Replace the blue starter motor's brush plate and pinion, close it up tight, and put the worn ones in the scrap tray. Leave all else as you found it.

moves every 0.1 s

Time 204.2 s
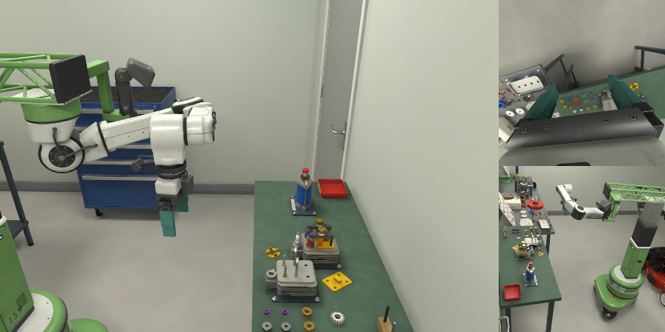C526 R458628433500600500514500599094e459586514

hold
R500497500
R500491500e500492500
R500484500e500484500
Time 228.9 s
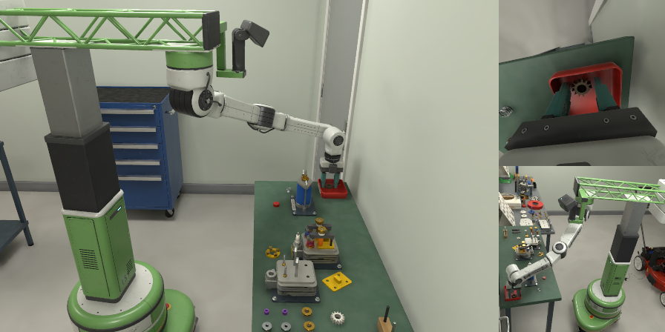C526 R594699605500600500600500496045e516614594

hold
hold
hold
hold
R500486500
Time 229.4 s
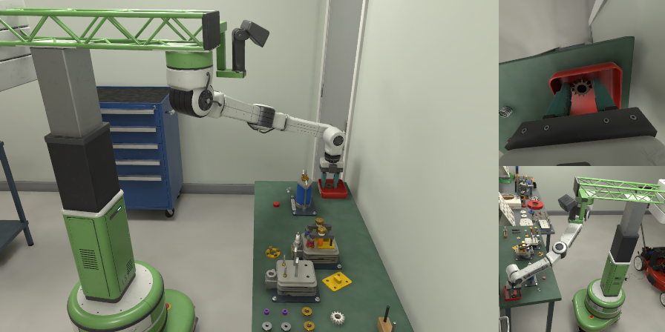C526 R593699604500600500600500496042e516614593

R499472498500500500490
R493459493e483482522
R485455484e477481526
R477456476e473482526
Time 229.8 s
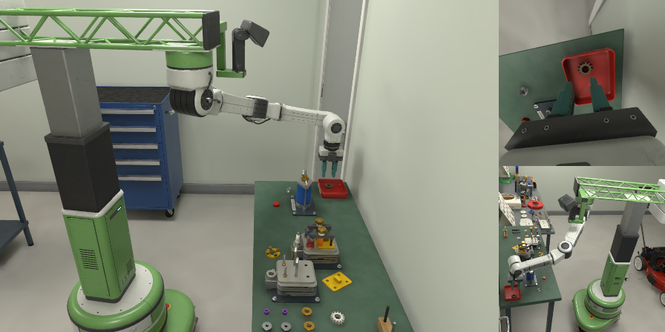C526 R589681600500600501600500496032e510607602

R473461470e473487522
R470465467e475488519
R469467465
R468468465
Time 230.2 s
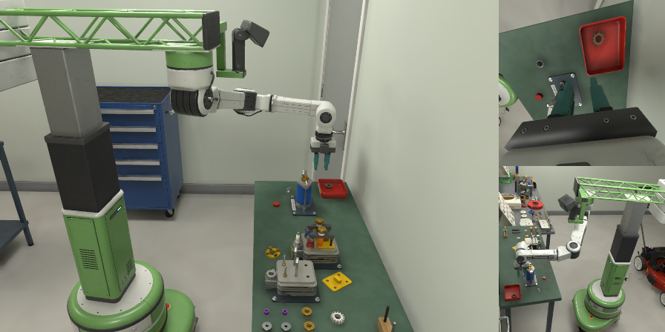C526 R577667586500600501600500496032e499602610

R467469464
R466473462
R467481462e489495506
R473501469
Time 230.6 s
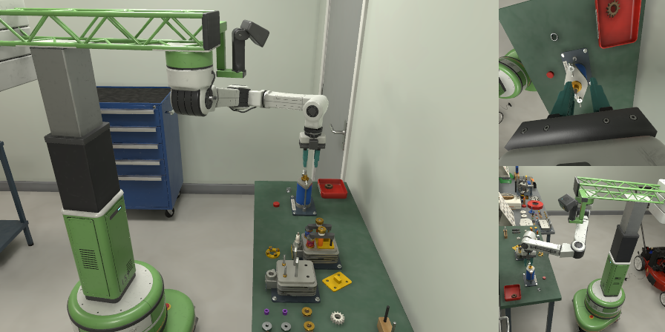C526 R563657571500600501600500496032e493599614

R481519479499500500488
R490526488
R497521496
R500512499
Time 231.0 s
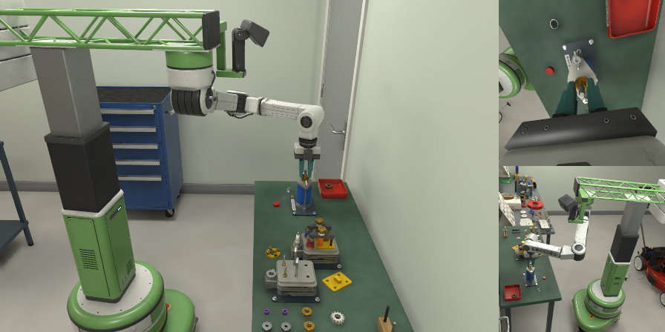C526 R559667567500600500600500496020e490605613

R500504500
hold
R500500500500500500480
hold
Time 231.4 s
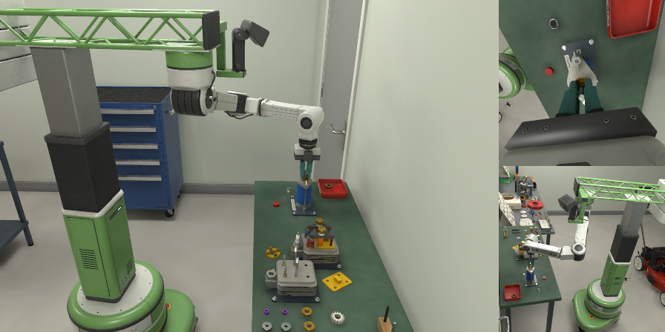C526 R559667567500600500600500496015e490606613

hold
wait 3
R500490500
R500479500
R500470500
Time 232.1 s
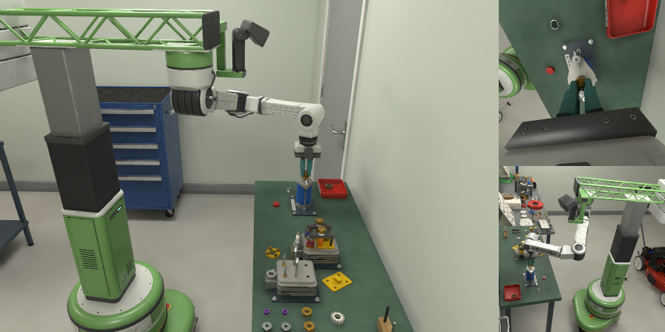C526 R559663567501600500600499496015e491604614

R501468500e505480504
R508477502
R516491505
R527510508
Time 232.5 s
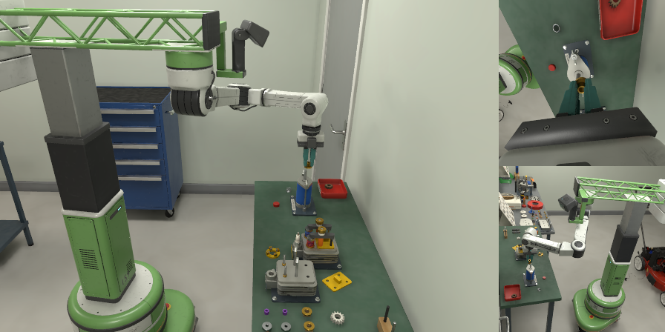C526 R563654568500600500600500496015e494598614

R534524510
R534534510
R530539509
R523545507
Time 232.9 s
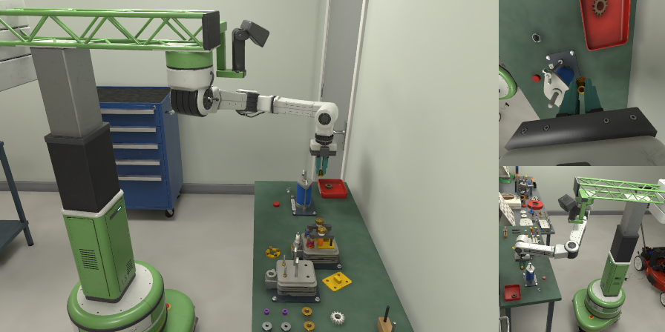C526 R576667572500600499600500496015e502604608

R517549505e510520486
R511550503e507520487
R507549502e504522487
R503544501e502521488
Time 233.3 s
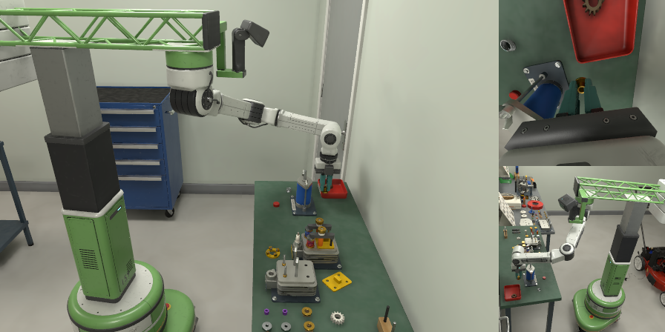C526 R582688573500600500600500496015e506613602

R501535500
R499522500
R499512500500500499510
R500504500500500500509
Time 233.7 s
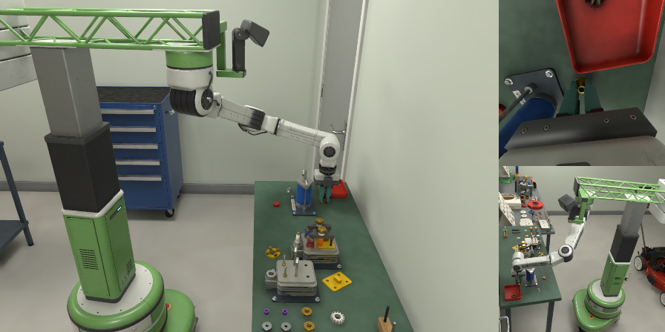C526 R582698573501600500600499496015e506618599

R500501500
hold
hold
hold
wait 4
